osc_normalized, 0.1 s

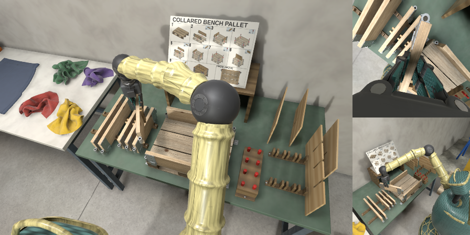R 758 17 305, 0 0 -100, 13 -99 0, 18. Base. Camera 87 -257 1062, 60 9 -79, 1 -99 -11

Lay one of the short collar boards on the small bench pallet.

[-0.003, -0.047, 0.002, -0.001, -0.005, -0.177, 1.00, 0.000, 0.000, 0.000]
